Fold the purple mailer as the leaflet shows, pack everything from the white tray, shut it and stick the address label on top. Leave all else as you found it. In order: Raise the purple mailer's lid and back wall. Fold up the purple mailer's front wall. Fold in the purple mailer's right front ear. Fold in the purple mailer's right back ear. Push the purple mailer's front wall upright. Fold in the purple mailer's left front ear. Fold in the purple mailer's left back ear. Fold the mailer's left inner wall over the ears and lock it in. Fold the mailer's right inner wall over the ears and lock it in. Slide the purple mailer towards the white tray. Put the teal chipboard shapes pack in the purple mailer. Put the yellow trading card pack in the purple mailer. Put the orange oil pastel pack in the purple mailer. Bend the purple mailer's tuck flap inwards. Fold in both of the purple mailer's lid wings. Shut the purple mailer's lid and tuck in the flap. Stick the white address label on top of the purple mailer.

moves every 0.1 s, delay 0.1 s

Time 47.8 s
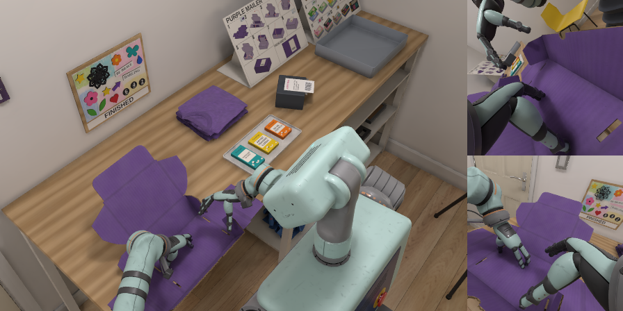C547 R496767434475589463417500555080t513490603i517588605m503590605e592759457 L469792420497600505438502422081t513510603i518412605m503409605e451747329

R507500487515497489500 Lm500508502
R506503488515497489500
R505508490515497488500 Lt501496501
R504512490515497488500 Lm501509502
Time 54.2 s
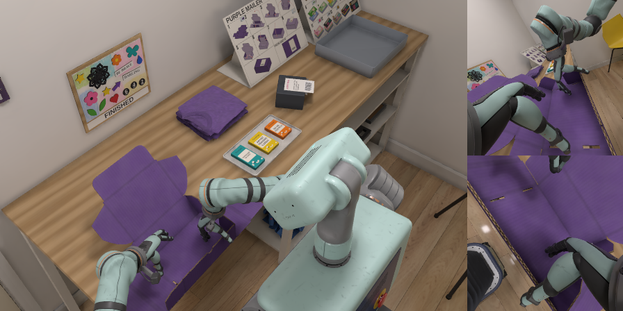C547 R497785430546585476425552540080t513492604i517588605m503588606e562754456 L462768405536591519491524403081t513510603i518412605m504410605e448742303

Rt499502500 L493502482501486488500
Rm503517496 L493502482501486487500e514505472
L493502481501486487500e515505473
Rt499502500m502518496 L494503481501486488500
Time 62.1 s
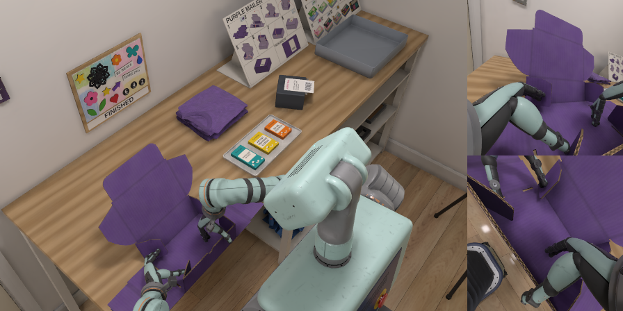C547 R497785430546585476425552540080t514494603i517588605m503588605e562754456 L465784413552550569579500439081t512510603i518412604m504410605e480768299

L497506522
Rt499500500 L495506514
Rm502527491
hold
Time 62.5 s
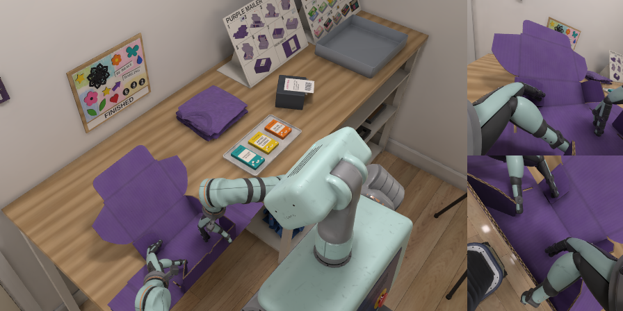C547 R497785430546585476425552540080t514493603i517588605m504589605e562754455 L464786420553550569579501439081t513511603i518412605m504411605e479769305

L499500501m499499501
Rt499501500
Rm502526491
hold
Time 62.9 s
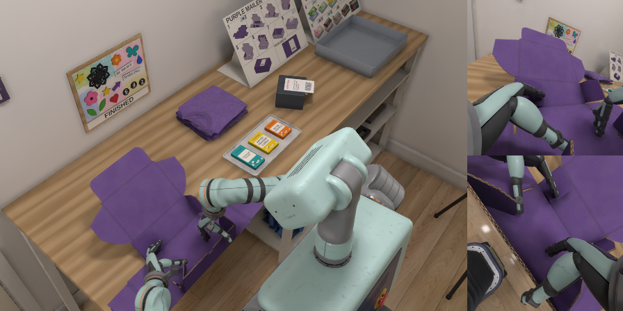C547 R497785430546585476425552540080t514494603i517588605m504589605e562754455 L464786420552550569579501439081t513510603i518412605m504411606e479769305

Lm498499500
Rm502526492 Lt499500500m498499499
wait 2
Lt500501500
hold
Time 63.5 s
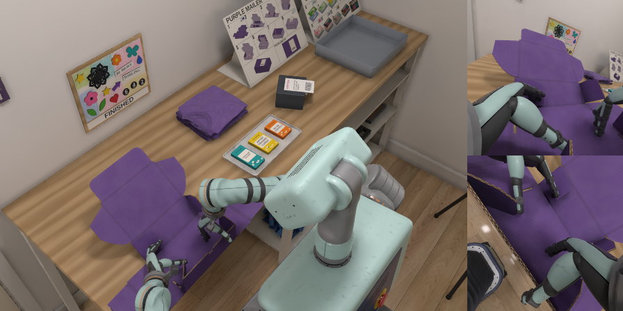C547 R497785430546585476425552540080t514494603i517588605m504589605e562754456 L464786420552550569579501439081t513510603i518412605m503411605e479769305

Rm502525492
hold
Lm499498500
L499498495
Rm501525492 L499493478
L494489463e498490463
L483491458t499504499e488481460
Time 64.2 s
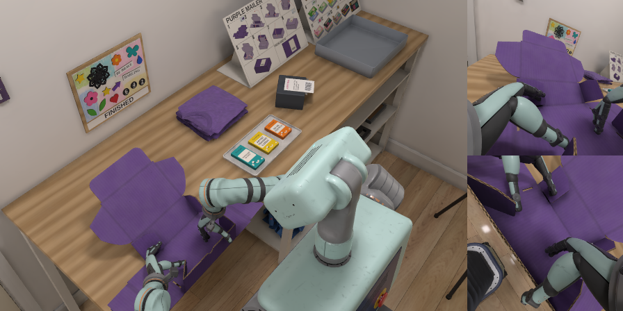C547 R497785430546585476425552540080t514494603i517588605m504588605e562754456 L463784413552550569580501440081t513509604i518412605m503409605e479767296

Rt499501500 L474496460501499502500m500501500e485476462
Rm501524493 L473498462504495506500t500501500m501501500e498481463
L475499461506491509500t500499500
L477500460507489510500
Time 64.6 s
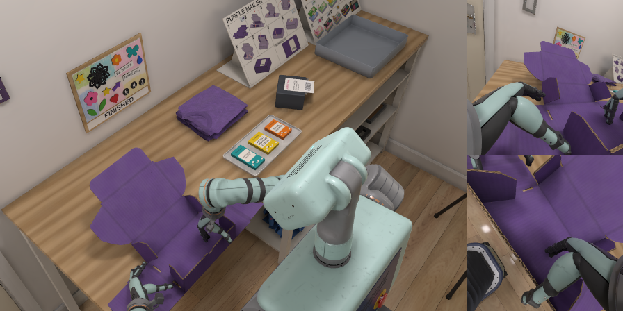C547 R497785430546585476425552540080t513494603i517588605m503588605e562754456 L453782395545550574582508444081t513512603i518412605m503410605e478759279

L478500461507488511500
Rm502524493 L477500461507488511500
L477501461507489511500
L477503462507490510500
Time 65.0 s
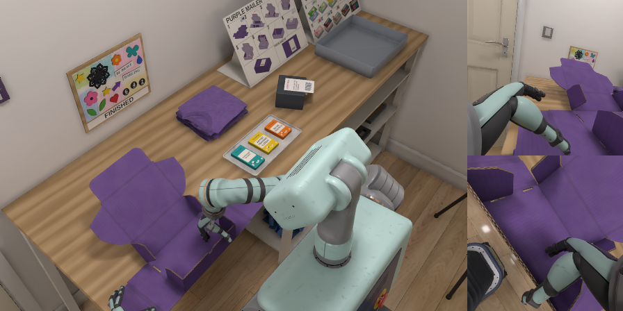C547 R497785430546585476425552540080t513494603i517588605m503589605e562754456 L442782377523548585588527461081t513511603i518412605m503410605e481749266

L479510467506491508500
L484524478503495505500
L490532488
L495520496
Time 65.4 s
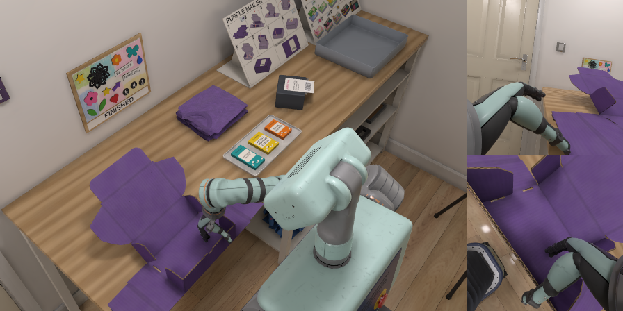C547 R497785430546585476425552540080t513494603i517588605m503589605e562754456 L434790364510543590588539472081t513511603i518412605m503410605e476744264

hold
hold
hold
L499500501
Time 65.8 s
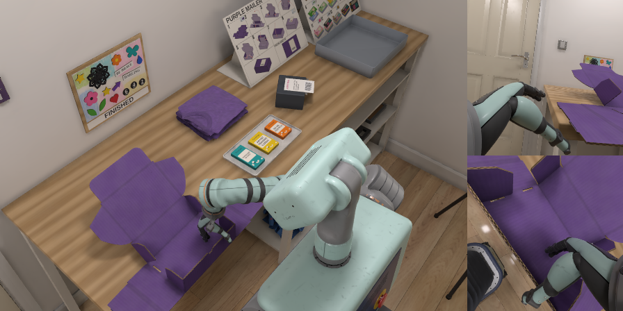C547 R497785430546585476425552540080t513494603i517588605m503589605e562754456 L434793364510544590588539472081t513511603i518412605m503410605e476744264

hold
Rt500500501
hold
Rt501501500
Rt501502500
hold
hold
hold
hold
Rm503524493
hold
hold
Rt499500500
hold
hold
hold
Rm502524493
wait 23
L508497512500500499500
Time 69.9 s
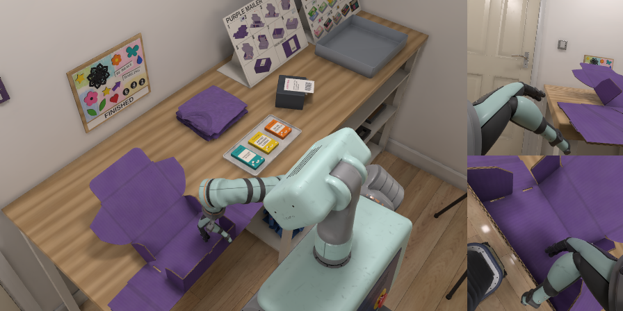C547 R497785430546585476425552540080t513493603i517588605m504589605e562754456 L434793364510544589588539472081t513511603i518412605m503410605e476744264

Rt500501500 L515493522500500498500
L510483520498499493500
L501474515496500488500
L497473515495501485500
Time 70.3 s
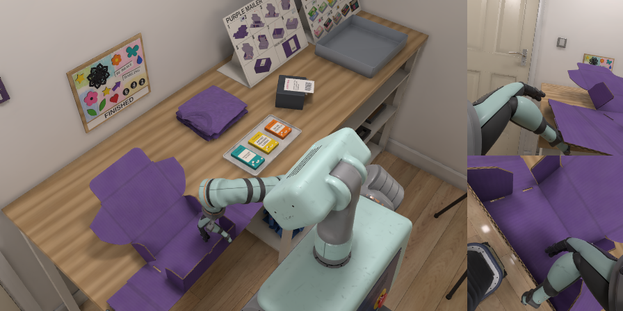C547 R497785430546585476425552540080t513494603i517588605m503589605e562754456 L437786371514545588591528471081t512511603i518412605m503410605e483750265

L496477517496502483500
L495484518496502483500
L493490521495503483500t501500500
L493492523495503482500
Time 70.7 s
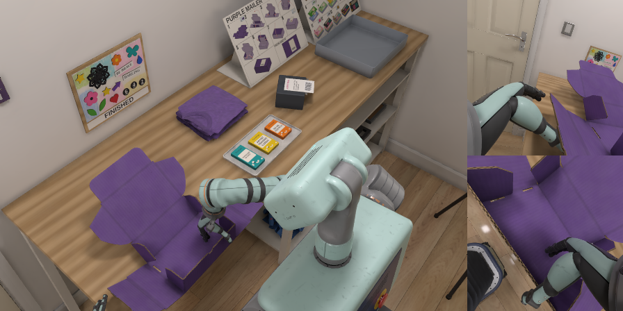C547 R497785430546585476425552540080t513494603i517588605m504589605e562754456 L436779379529544585594502467081t511511603i518412605m503410605e487760274

L493493524495503482500t502499500
L493495527497503485500t503499500
L492498530499503488500t503498500
L492502532500504491500t503499500
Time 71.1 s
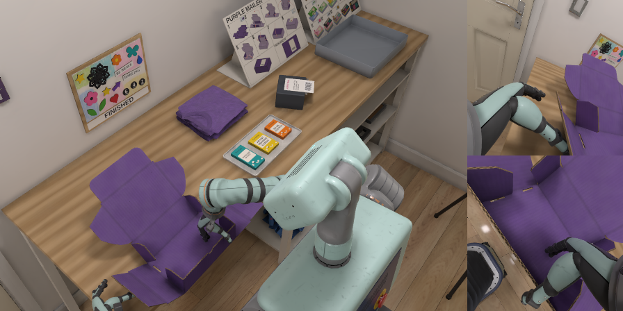C547 R497785430546585476425552540080t513494603i517588605m503589605e562754456 L433777390543539581590479462081t512511602i518412605m503410605e475760284

L491503533500504492500t502501500
L491504533500503493500t502502499
L492504533501503493500t501503499
L499503532500504492500t501502499
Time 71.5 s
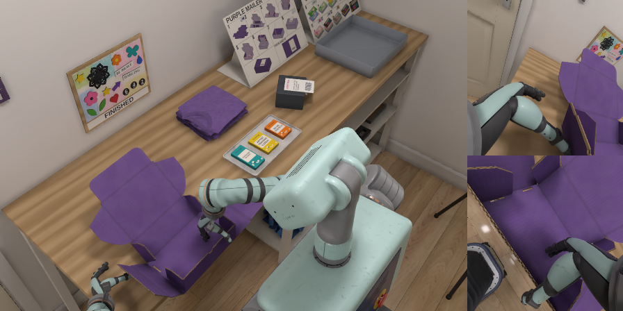C547 R497785430546585476425552540080t513494603i517588605m503588605e562754456 L430778404552532579585470456081t513513601i518412605m503410605e467760297

L506502530499506491500
Rm502525492 L512500529499509492500
L517497526501510495500
L517493513505507503500
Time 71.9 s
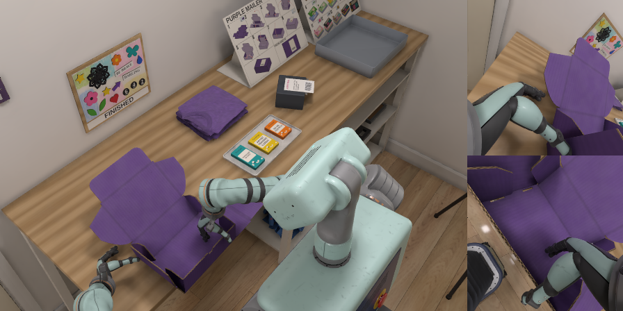C547 R497785430546585476425552540080t513494603i517588605m503588605e562754456 L435778416565525571574461446081t513516600i518412605m503410605e462759309

L515489499508504510500
L518485490508503511500e516510484
L521483486506501508500t499500500
Rm502526492 L524484485501500502500
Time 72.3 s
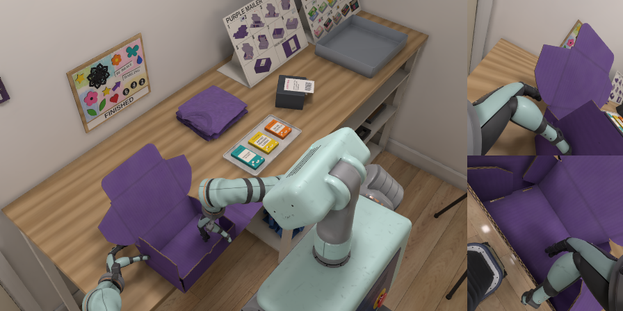C547 R497785430546585476425552540080t513494603i517588605m503588605e562754456 L443772413565527571576477439081t513514601i518412604m503410605e468763303

L526489488497499497500
L525499502497496497500
L521508514500493501500
L516512516504494508500
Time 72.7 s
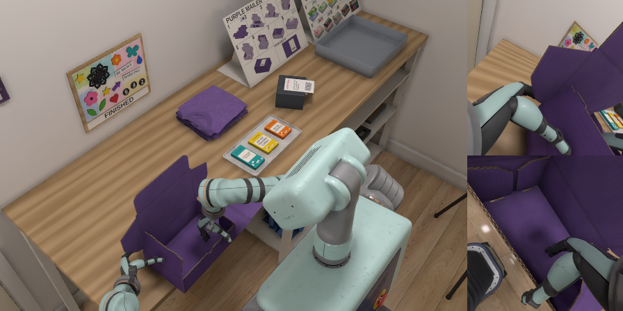C547 R497785430546585476425552540080t513494603i517588605m503588605e562754456 L453771412561528574579475445081t513514600i518411604m503410605e473765300

L512513511507497512500i500499500
Rm502526491 L508509507505498509500i500498499
Lt496500499
hold
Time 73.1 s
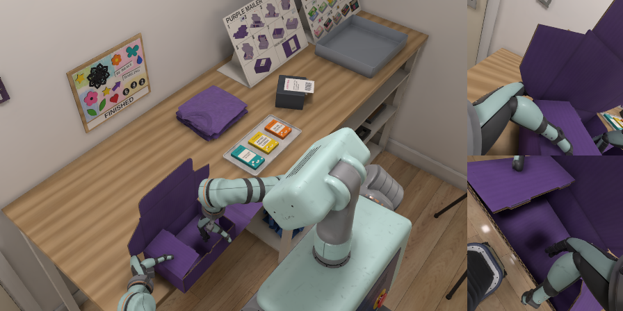C547 R497785430546585476425552540080t513494603i517588605m503588605e562754456 L455774415555529578583488446081t516514601i518410604m503410605e479769301

Rm503526491 L502502503t494500499
Lt494500500
Lt493500500i500501501
hold
